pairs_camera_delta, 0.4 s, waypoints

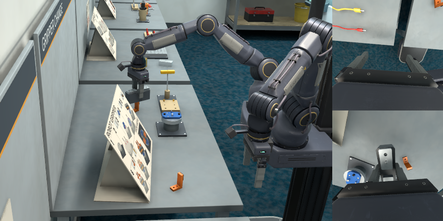R -131 -78 1947, -4 90 44, -59 -38 72, 40. L 262 188 1282, -5 90 43, -11 -44 89, 110. Base. Camera 921, 5 -90 -43

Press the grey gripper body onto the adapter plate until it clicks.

R: position x=+54 y=+0 z=-31 rotation rx=-2.0 ry=+40.2 rz=+19.5 grip=-39 | base forward=+0 left=+0 turn_left=+0.0
